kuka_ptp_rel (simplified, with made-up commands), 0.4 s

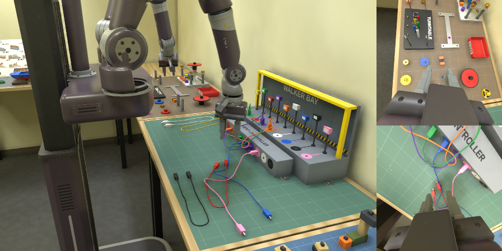R joints -6 18 58 87 20 16 -67, 391 -132 113, 3 10 -99, 81 -58 -3, 36. L joints 43 28 34 101 49 -25 -18, 346 559 186, 16 60 -78, 97 -23 3, 36. Torso joints 783. Base. Camera -2 -980 531, 26 89 -38, 96 -28 -1

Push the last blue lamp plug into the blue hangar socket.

R: PTP_REL {A1 -0.35, A2 5.89, A3 9.71, A4 -11.66, A5 7.45, A6 -4.18, A7 -17.38}
L: PTP_REL {A1 0.04, A2 -0.03, A3 0.05, A4 0.00, A5 -0.10, A6 0.00, A7 0.07}
